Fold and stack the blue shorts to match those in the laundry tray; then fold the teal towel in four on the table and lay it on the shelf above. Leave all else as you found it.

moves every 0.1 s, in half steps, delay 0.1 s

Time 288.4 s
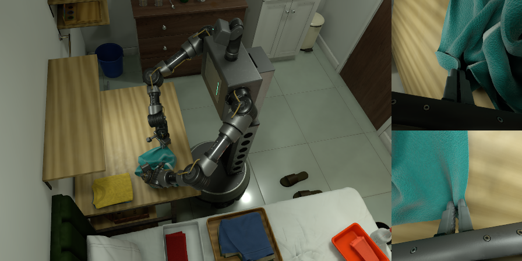C555 R474919503500600500432500573007e461820554 L452911460468571563544570444003e522820405

hold
hold
hold
R497490504498492502497 L500482498503496494500
R494470509495484503500 L501460496506490489500
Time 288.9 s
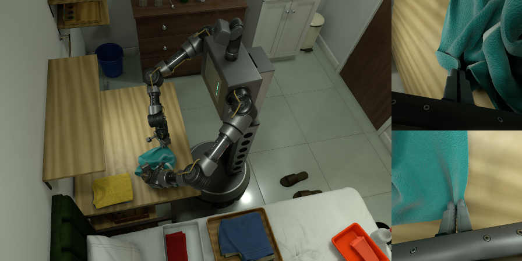C555 R474919504500600500431500572005e461819555 L452910460468571563545570445003e523820405

R489446516493476505500 L501438494509482483500
R486430522491470506500 L505426497512478480500
R481424527489468506500 L504418499514476478500e518460469
R479424529487470506500 L502416502516476480500e518460471
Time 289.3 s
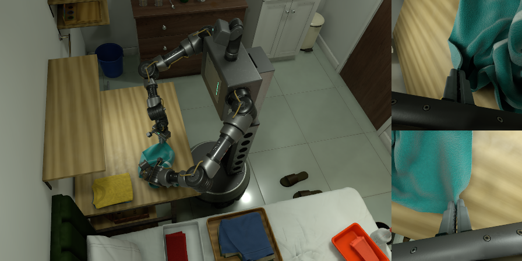C555 R472908507496600494420500560005e455813560 L452898459468570564559567455003e525815400

R474424530484474507500 L501418504518476481500e517466475
R472426530482480509500 L503420507518478481500
R470426531482482509500 L503422509517480483500
R467426535482482509500 L502424511517480483500
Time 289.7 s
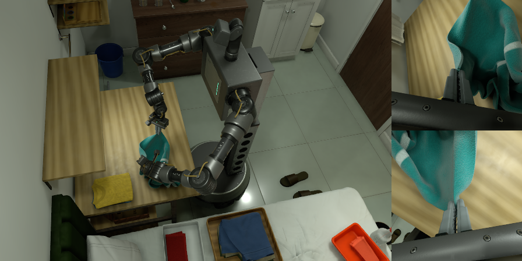C555 R466890514492598480410501544005e445799578 L453879460466567566575561476003e530806393

R465428534481482507500 L500424512517478483500
R464430532481482507500 L500426512515478482500
R464428530481482507500 L499424514515480482500
R466426530482484507500 L497424514517480485500
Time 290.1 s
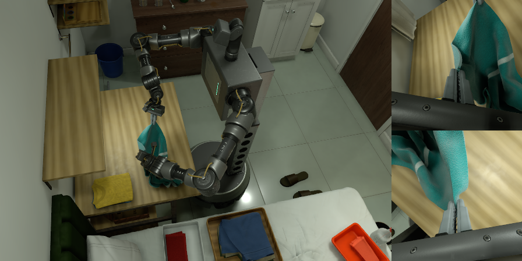C555 R459876521490594466406501533004e442791597 L453864463464564568585553495003e533801391

R466424530482486507500 L496424511517480483500e510472490
R469424527482490507500 L496426513517480483500e503474492
R469424527483492505500 L492422513517480483500e501474494
R467424526485494503500 L491424517517480483500e499474496
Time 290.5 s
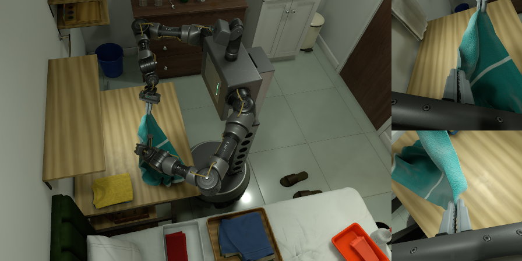C555 R453862526488589456403500526004e443785611 L452850465462561570589544511003e534797389

R465424526485496503500 L491422519519480483500
R469428525486496501500e520464569 L491430519517482483500
R481454515 L494456511512488488500
R493482507496498501500
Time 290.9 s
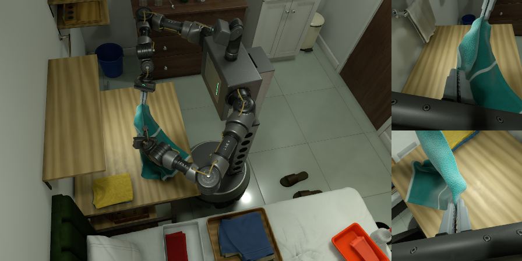C555 R446847531488584447403501523004e446777627 L450835468459557571591531527003e534792388

hold
hold
hold
hold
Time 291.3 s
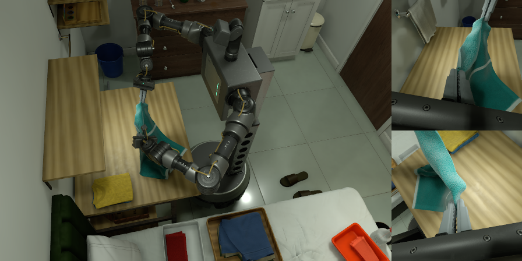C555 R446846531488583446403501523004e447776629 L450834468459557572591529528003e534792389

hold
L500498502
hold
R500500498500498500500
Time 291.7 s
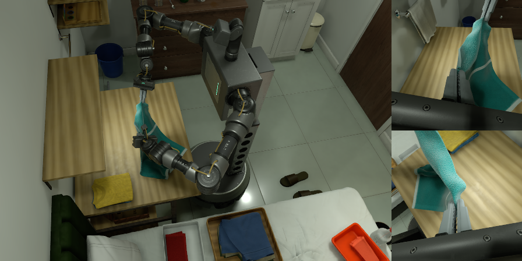C555 R446846532488583446403501523004e447776629 L450834469459557572591530528003e533792389

hold
hold
hold
hold
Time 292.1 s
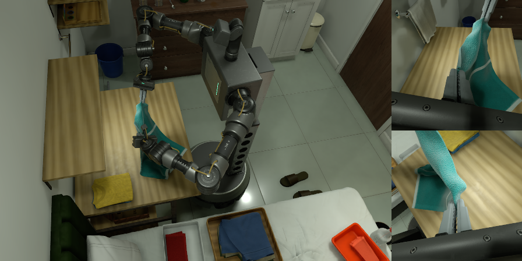C555 R446846532488583446403501523004e447776629 L450834469459557572591530528003e533792389

hold
hold
hold
hold
hold
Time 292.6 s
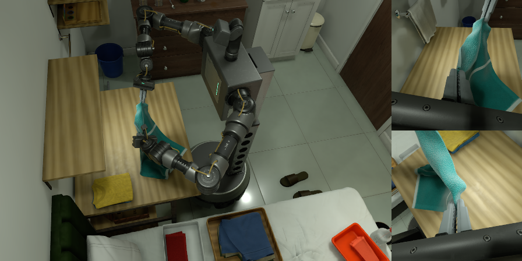C555 R446846531488583446403501523004e447776629 L450834469459557572591530528003e533792389

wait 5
R493488505498498502500 L499488504502498498500
R486474510496498501500 L497476508504498499500
R477456514492498501500 L492460513506496499500
R473446515489496502500 L489452516509496497500
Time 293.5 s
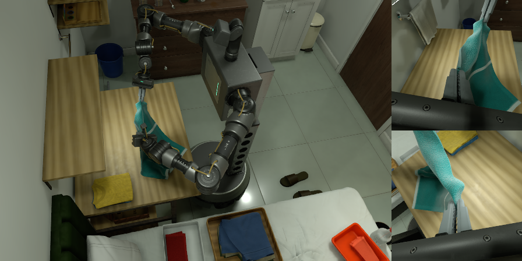C555 R443841533488582444402501522004e449775633 L449830470459555573591528530003e533791389

R469442517489494502500 L489446516509494497500
R469442517489494502500 L487446514509494497500
R469442515487496502500 L487446514509494496500
R469442515487496504500 L485446514511494496500
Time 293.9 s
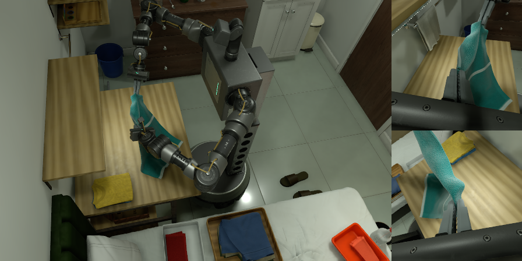C555 R437830537488577437402501519004e453772641 L446819473457552574590524536003e531788390

R470442517489496504500 L485444516511494498500
R470440517489496502500 L487444516511494498500
R471440515489494502500e518478526 L487442514511496496500
R473442515489492502500e516480521 L485442514511496494500
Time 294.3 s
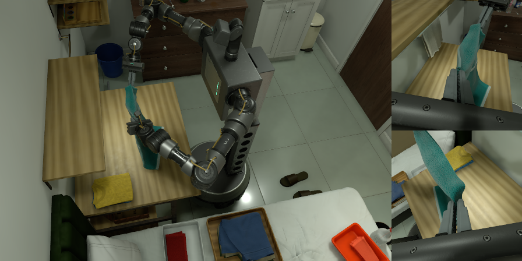C555 R431818540489571431401500516004e457769647 L443807476455547576589519540003e528785391

R473440513489490502500 L485442514511496494500
R473440515490490500500 L485442516514494492500
R473440515492490501500 L485440516514496492500
R475440516492490501500 L485440516514496492500e484474509
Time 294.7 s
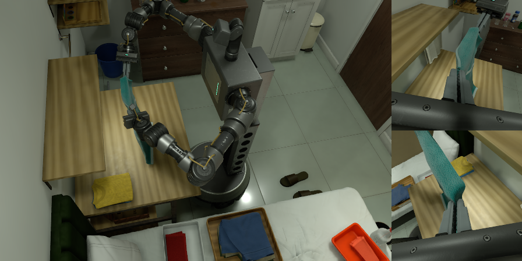C555 R425805543493567426400500510004e459766650 L440796479455543579589511544003e524781393

R475438514492490501500 L483438513514496492500
R477442514492490501500 L483442513514496492500
R482452511494492501500 L486452510512496492500
R486468508496494501500 L491466506
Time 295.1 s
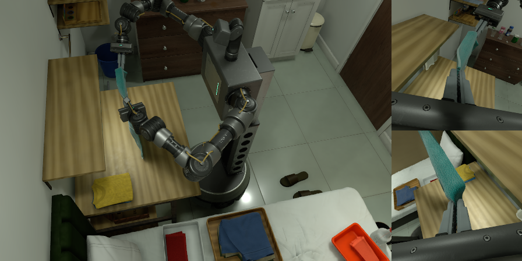C555 R421795546497563422400500504004e460763651 L437785482456539581588503547003e522777395

R493482503 L495482503505498497500
hold
hold
hold
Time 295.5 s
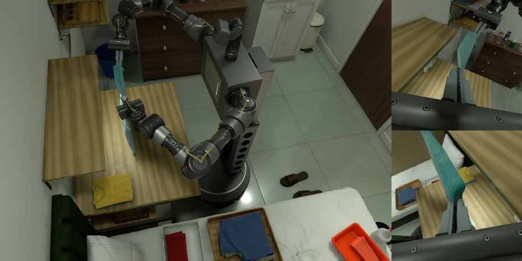C555 R420792547498562421400500502004e460762650 L436782482456537581588500548003e520776396

hold
hold
hold
L502498500
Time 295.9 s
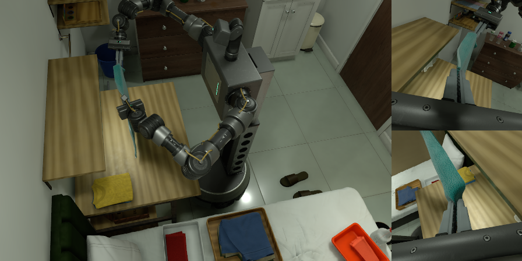C555 R420792547498562421400500502004e460762650 L436782483456537581588500548003e520776396

hold
hold
hold
hold
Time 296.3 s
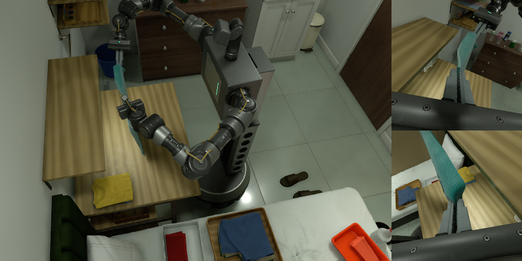C555 R420792547498562421400500502004e460762650 L437782483455537581588500548003e520776396

hold
hold
hold
hold
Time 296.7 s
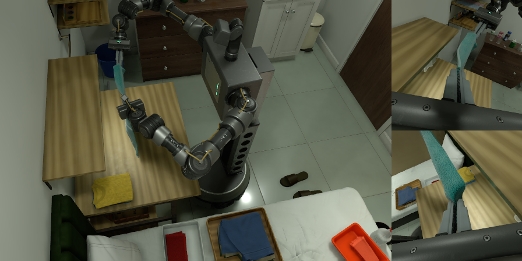C555 R420792547498562421400500502004e460762650 L437782483455537581588500548003e520776396

L500500500
hold
hold
hold
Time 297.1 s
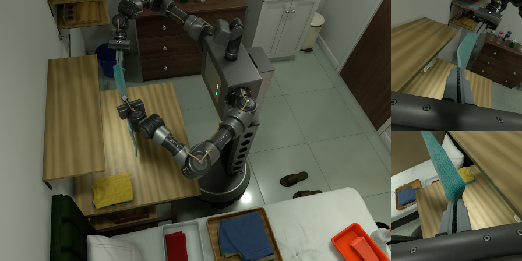C555 R420792547498562421400500502004e460762650 L436782483455537581588500548003e520776396

hold
hold
hold
hold
